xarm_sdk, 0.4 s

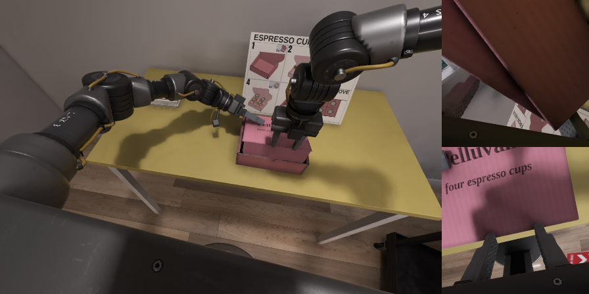R 470 -96 146, 0 0 -100, 2 -100 0, 50. L 615 -13 79, -8 -93 -37, 75 19 -63, 91. Base. Camera 119 16 583, 56 12 -82, 22 -98 0
right.set_servo_cartesian([469.9, -96.4, 146.1, 180.0, -0.3, 1.1])
right.set_gripper_position(387)
left.set_servo_cartesian([615.0, -12.6, 79.3, -120.2, 42.8, 153.4])
left.set_gripper_position(705)
base.move(0.0, 0.0, 0.0)

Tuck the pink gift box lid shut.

right.set_servo_cartesian([490.6, -96.4, 100.0, 180.0, -0.1, 1.1])
left.set_servo_cartesian([610.4, -6.0, 119.4, -120.7, 42.4, 153.0])
left.set_gripper_position(701)
base.move(0.1, 0.0, 0.0)
